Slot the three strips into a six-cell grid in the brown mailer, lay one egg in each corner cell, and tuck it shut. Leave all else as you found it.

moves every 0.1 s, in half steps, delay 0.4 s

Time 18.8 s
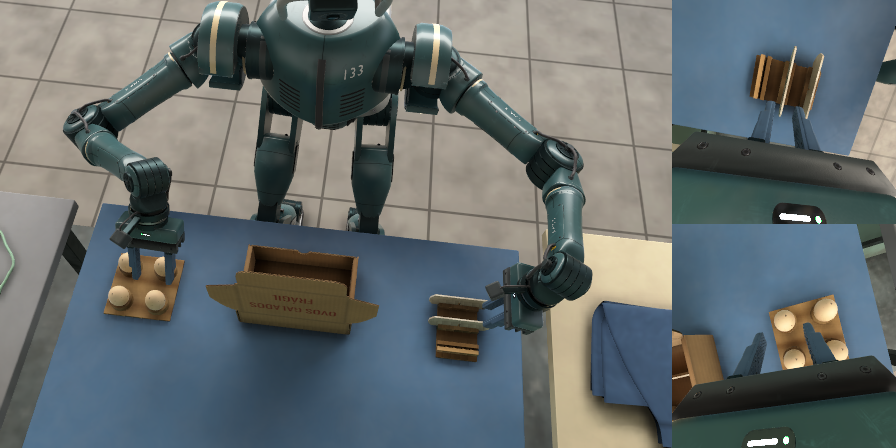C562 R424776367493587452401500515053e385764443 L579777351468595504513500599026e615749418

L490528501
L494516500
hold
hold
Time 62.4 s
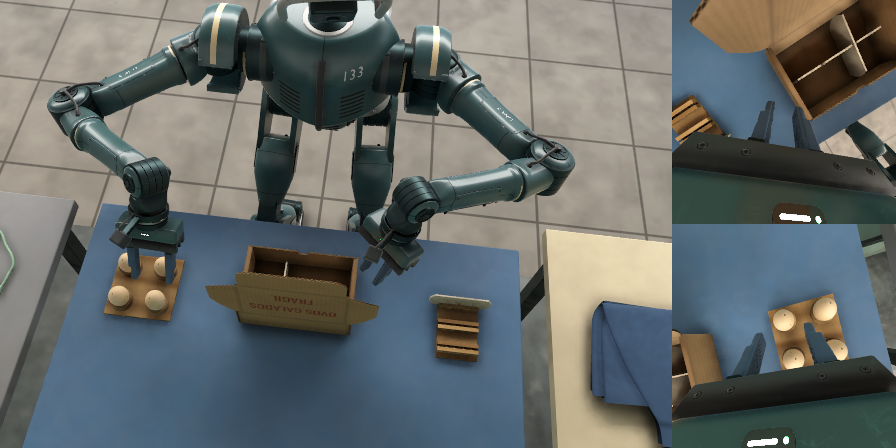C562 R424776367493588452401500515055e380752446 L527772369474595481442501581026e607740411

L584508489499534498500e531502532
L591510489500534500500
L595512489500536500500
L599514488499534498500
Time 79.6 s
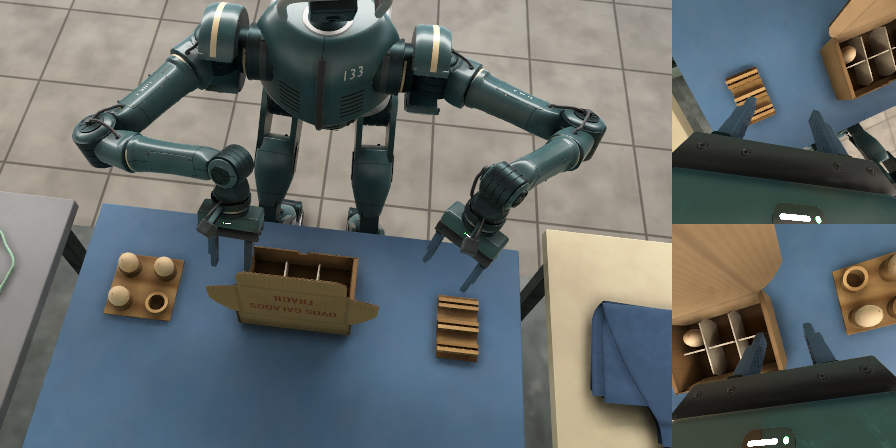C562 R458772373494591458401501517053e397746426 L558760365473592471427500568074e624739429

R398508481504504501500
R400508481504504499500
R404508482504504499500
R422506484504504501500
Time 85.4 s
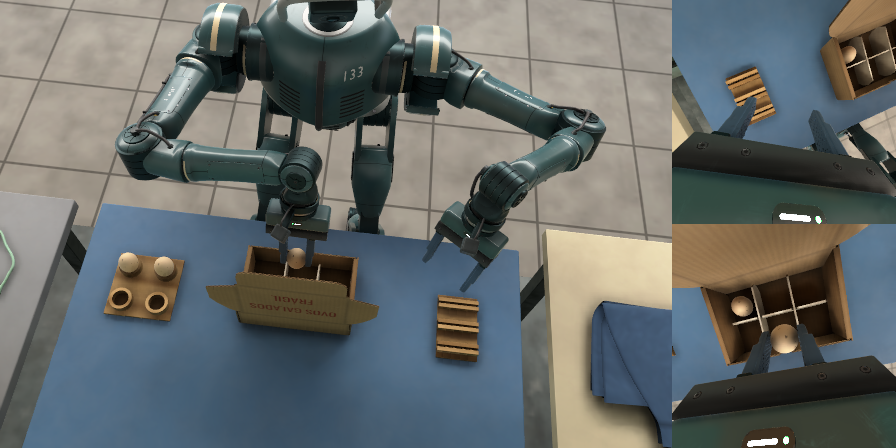C562 R494772375496594467401500513036e423736412 L558760365473592471427500568074e624739429

R510500499
hold
hold
R497518497499498498500
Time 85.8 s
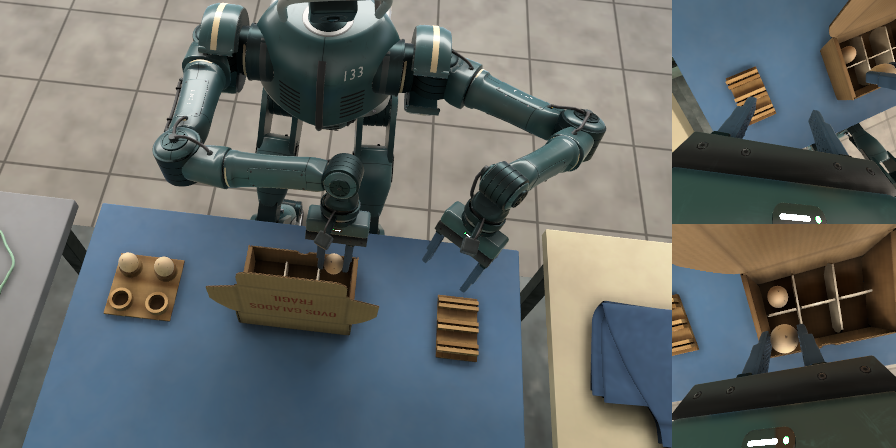C562 R510773373496594467401500512036e440735409 L558760365473592470427500568074e624739429

R496536493
R498542492500498500500
R499538496
R498532501
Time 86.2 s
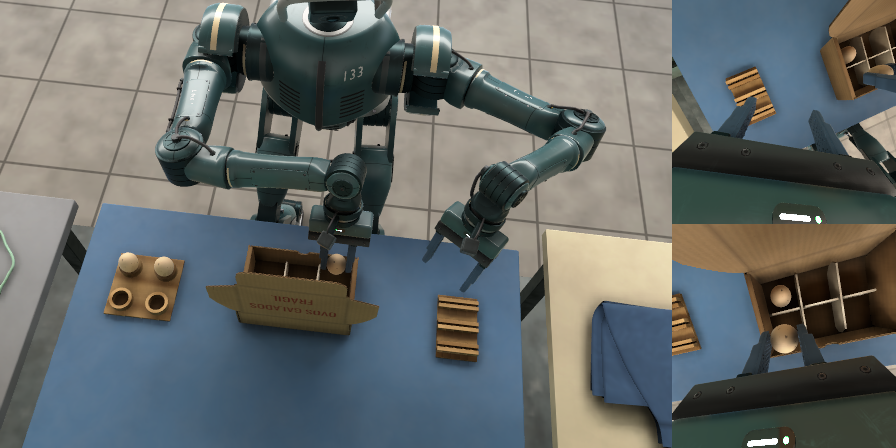C562 R511773373497594467401501512036e441735409 L558760365473592470427500568074e624739429

R496528501
R496524501
R498522501
R500522500
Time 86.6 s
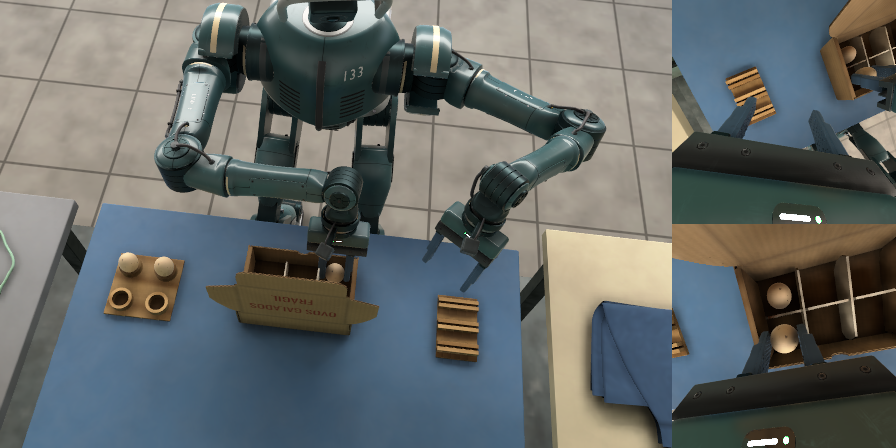C562 R510782372497594467401501511036e440740408 L558760365473592471427500568074e624739429

R500520500500500500504
R500512500
R500504500
hold
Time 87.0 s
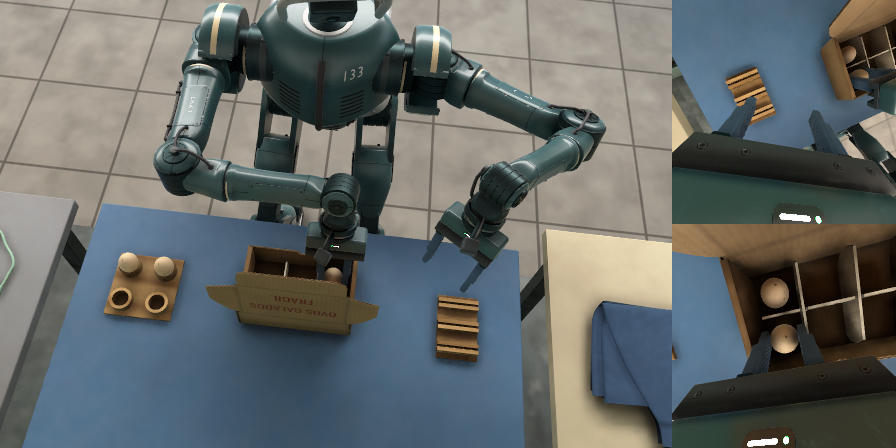C562 R509787372497594466401501511036e438743408 L558760365473592471427500568074e624739429

hold
hold
hold
hold
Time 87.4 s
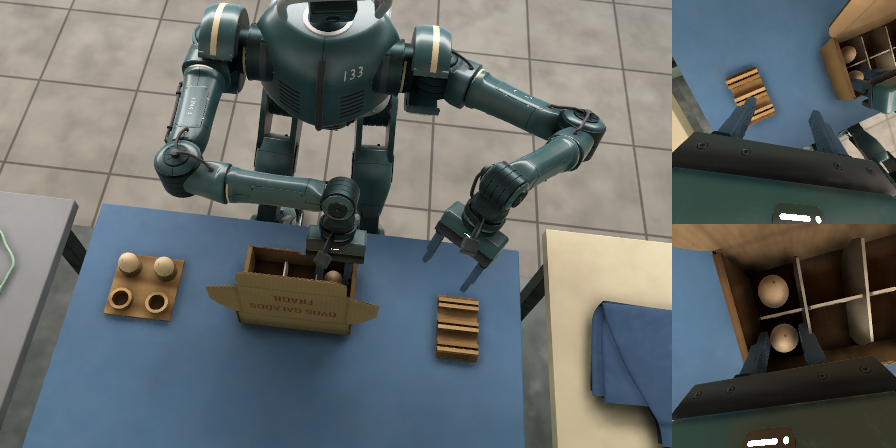C562 R509789372497594466401501511040e438744408 L558760365473592471427500568074e624739429

R500482500
R500462500
R501444502
R495436504500500500513
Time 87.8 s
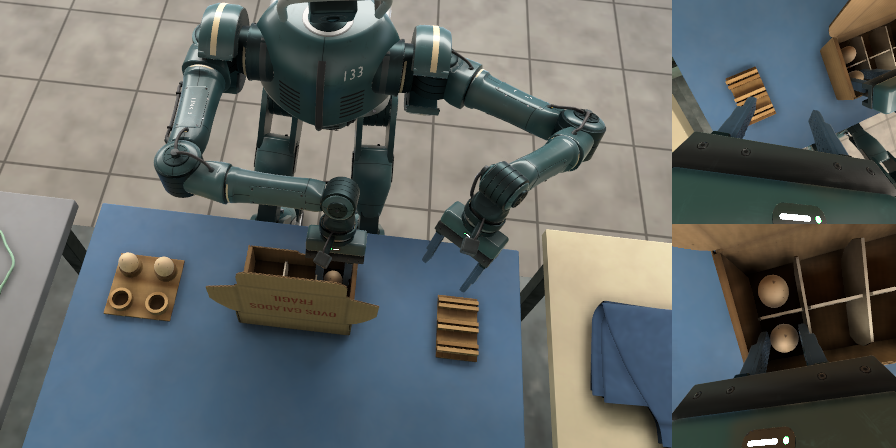C562 R509789372497594466401501511040e438744408 L558760365473592471427500568074e624739429

R464444507498500501500
R431458507
R408478506496502501500
R399492506496502501500
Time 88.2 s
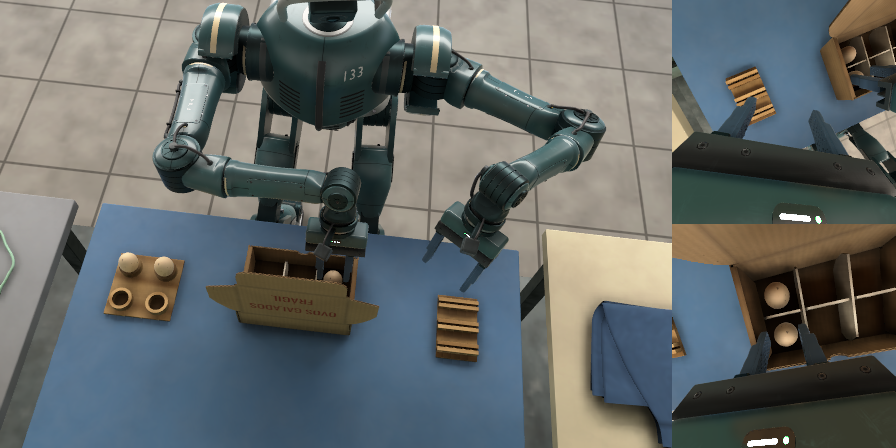C562 R509780373497594466401501511041e439740408 L558760365473592471427500568074e624739429

R395498507496502501500
R395500505
R395500505498502501500
R395498505496502501500
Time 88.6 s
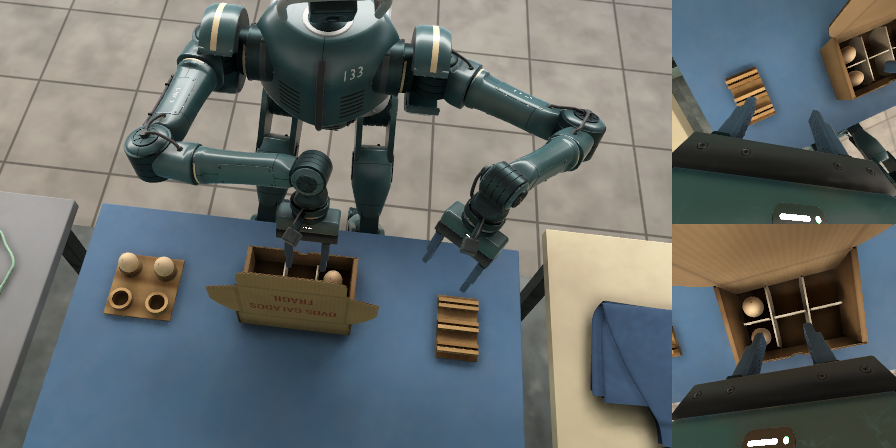C562 R493772374497593464401501511053e427736411 L558760365473592471427500568074e624739429

R395498507496502501500
R397502511496502501500
R397506517494502502500
R398510523494502502500
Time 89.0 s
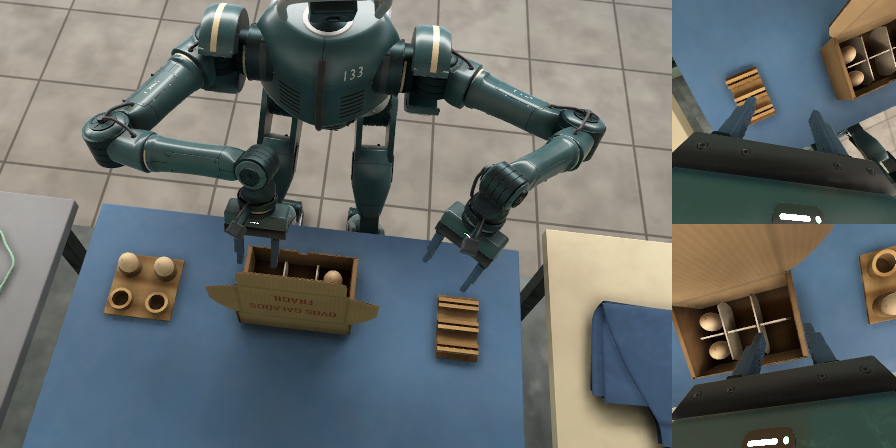C562 R470772375496592461401501513053e406738420 L558760365473592471427500568074e624739429

R402514528494502502500
R407516531492502502500
R422512526492502502500e458506582
R443510520496502501500e471502563
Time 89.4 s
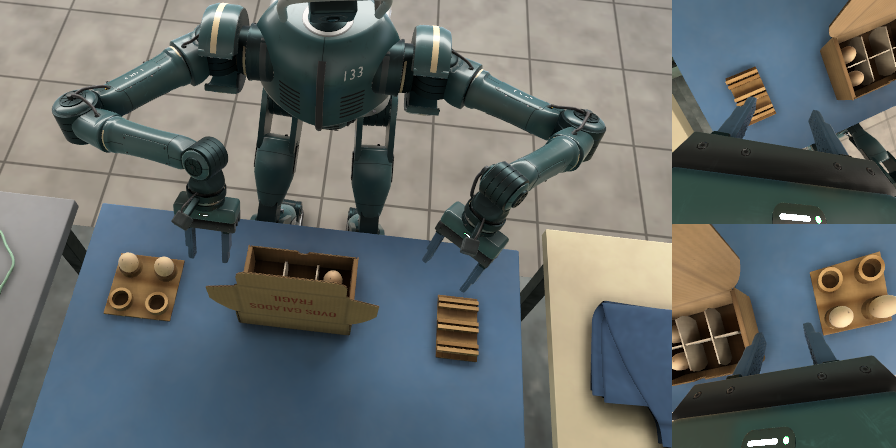C562 R447773378495590457401501514053e389742435 L558760365473592471427500568074e624739429

R472504511498502501500
R490502503
hold
hold
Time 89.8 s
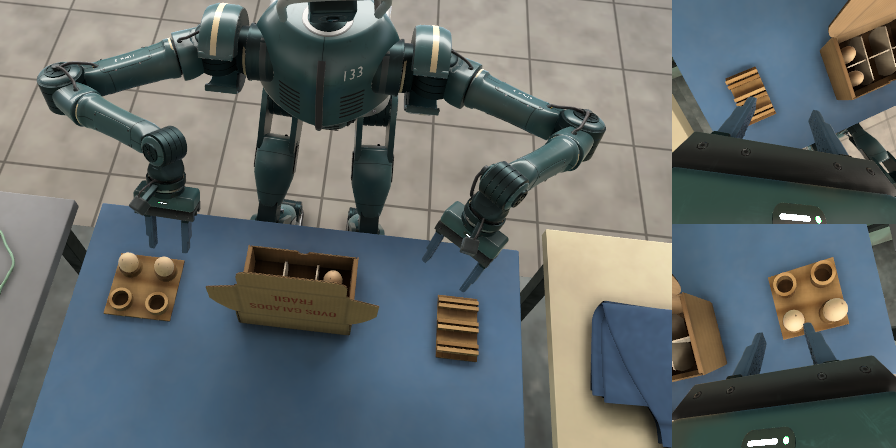C562 R428776384493588452401500515053e376745454 L558760365473592471427500568074e624739429

R499518490
R496536480
R495544476
R497542478
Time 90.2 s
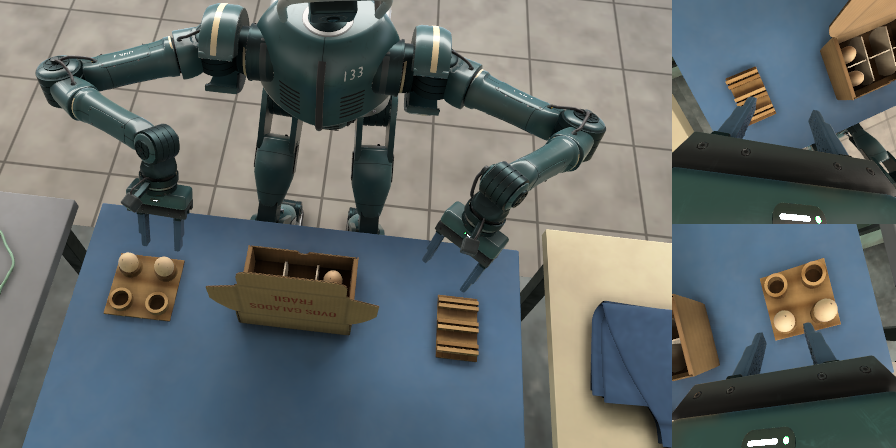C562 R426776385493587452401500516053e374745459 L558760365473592471427500568074e624739429

R498536480
R497530484
R498518492
hold
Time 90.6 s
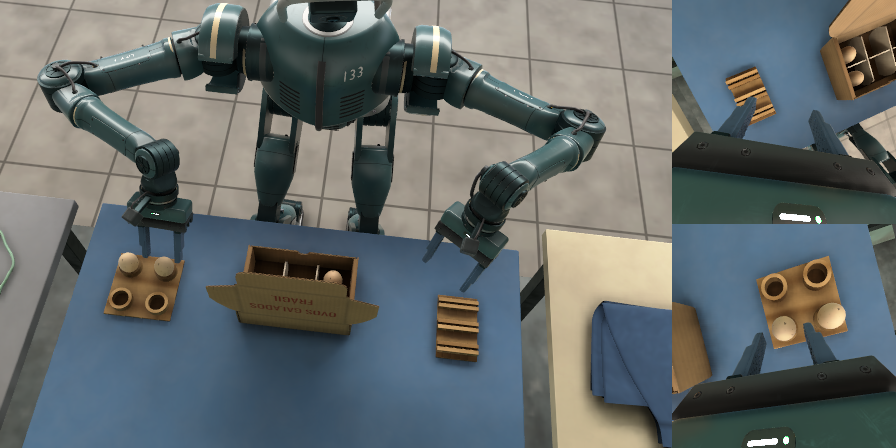C562 R425784381493588452401500516053e375747457 L558760365473592470427500568074e624739429

hold
R500500500500500500497
hold
R500500500500500500497
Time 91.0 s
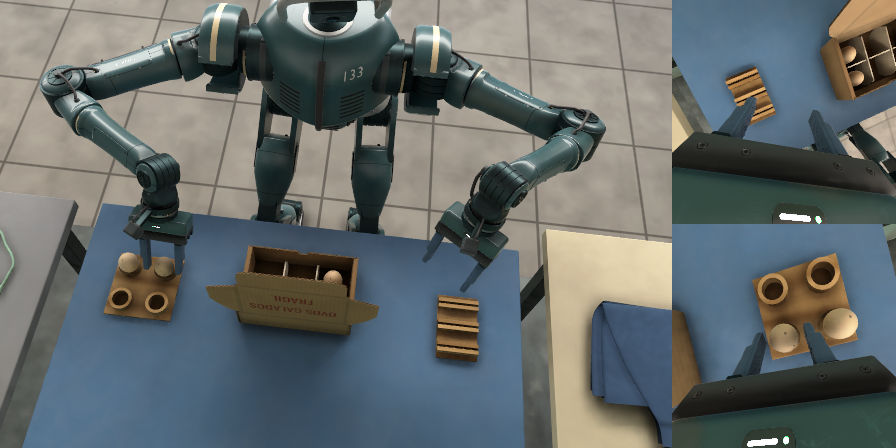C562 R425789378493588452401500516053e375749456 L558760365473592470427500568074e624739429

hold
R500500500500500500497
hold
R500500500500500500497
hold
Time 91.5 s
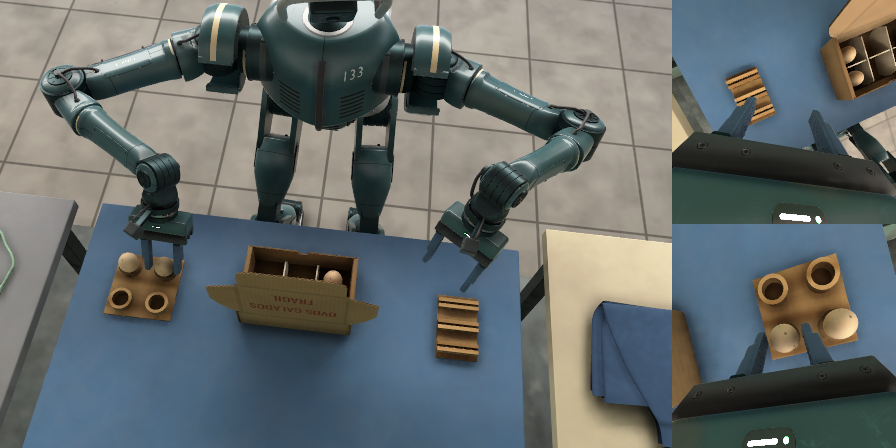C562 R425789378493588452401500516048e375749456 L558760365473592471427500568074e624739429

R500500500500500500497
hold
R500500500500500500497
hold
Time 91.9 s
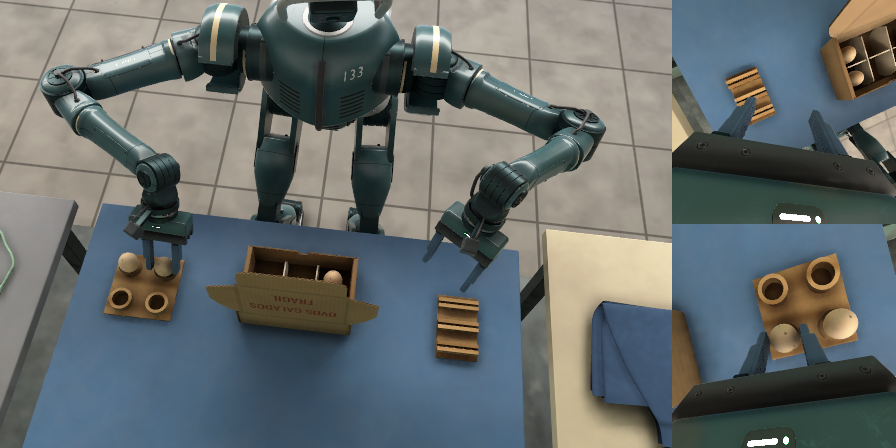C562 R425789378493588452401500516042e375749456 L558760365473592471427500568074e624739429

R500500500500500500497
hold
hold
hold
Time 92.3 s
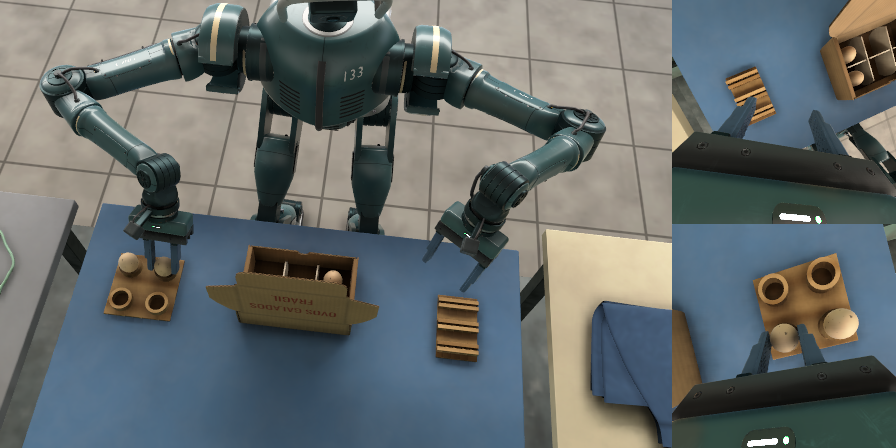C562 R425789378493587452401500516037e375749456 L558760365473592471427500568074e624739429

R500482500
R499460498
R504432499
R516420497
R549436495e522468456
R584462493500498500500
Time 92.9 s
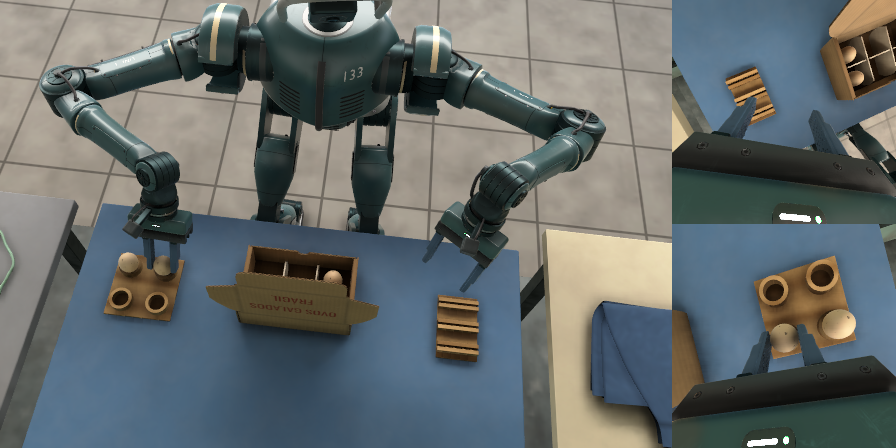C562 R425786378493588452401500516037e375749456 L558760365473592471427500568074e624739429

R601482488500496500500
R603494483500496500500
R601500475500496500500
R601502467
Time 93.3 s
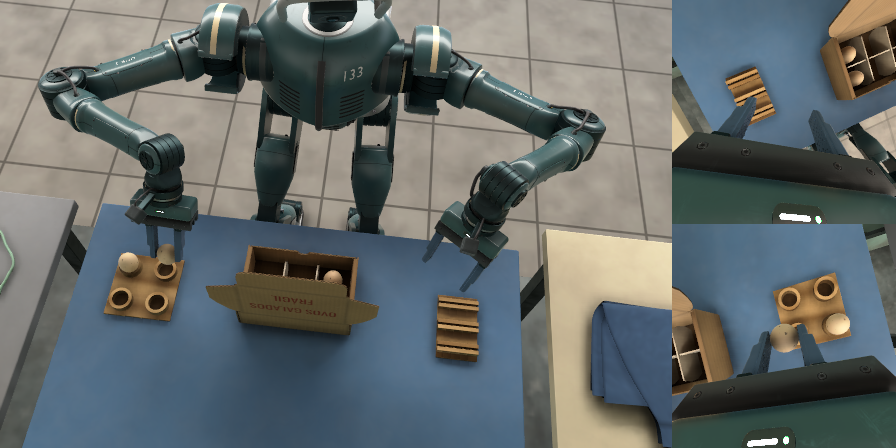C562 R432772377493587452401501515037e378744450 L558760365473592470427500568074e624739429

R598506457500498500500
R590508453
R573506459499498498500
R553504469e544490474
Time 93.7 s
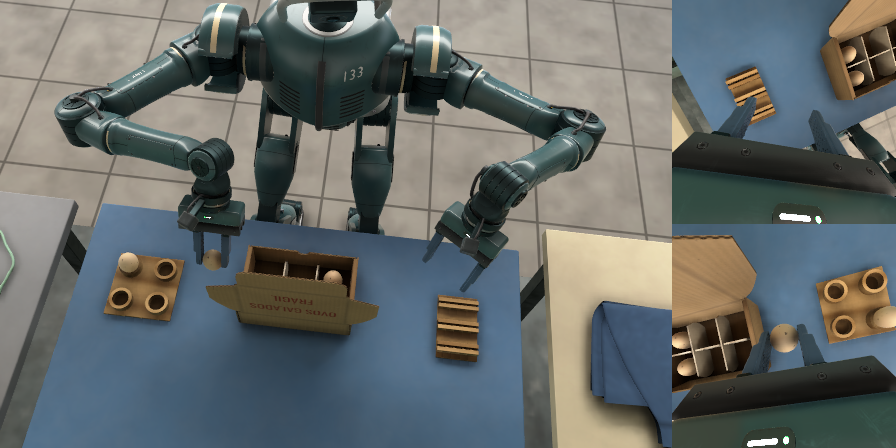C562 R455771373494588452401500513037e390741433 L558760365473592470427500568074e624739429

R526502483e525494486
R509500495e507500496
hold
hold
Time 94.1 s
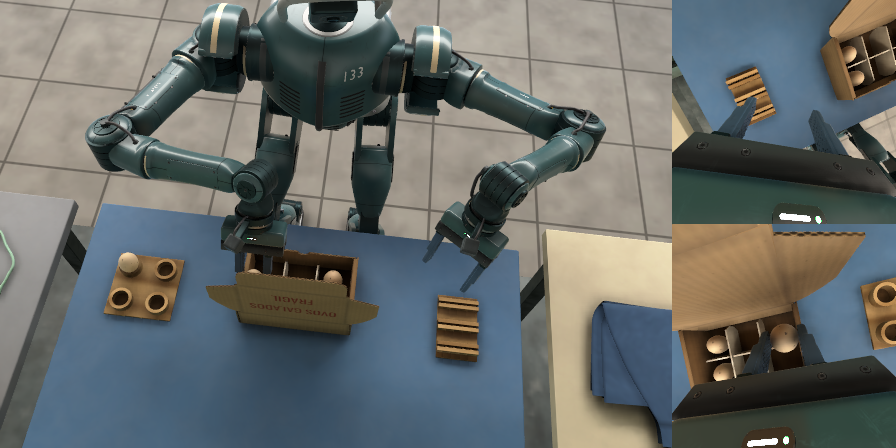C562 R473772364495588453401501512037e407740419 L558760365473592470427500568074e624739429

R497518497498498501500
R498536492
R498544492
R499540496
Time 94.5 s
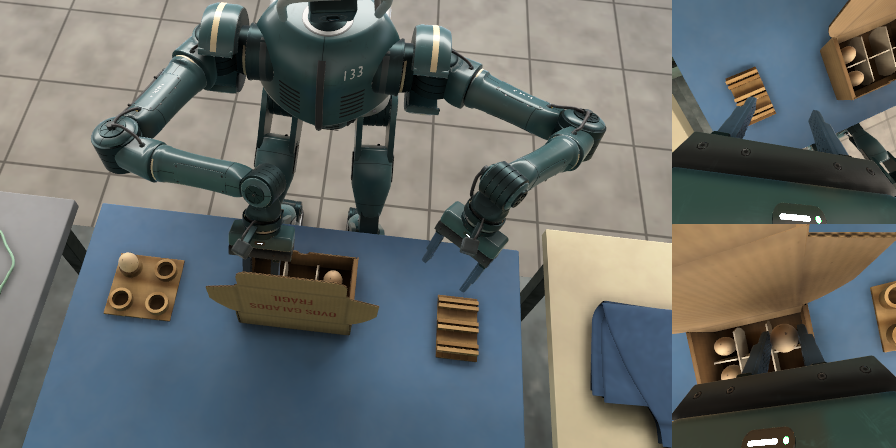C562 R475773362495588453401501511037e410739417 L558760365473592470427500568074e624739429

R500534500
R502528499
R502526499
R502524499
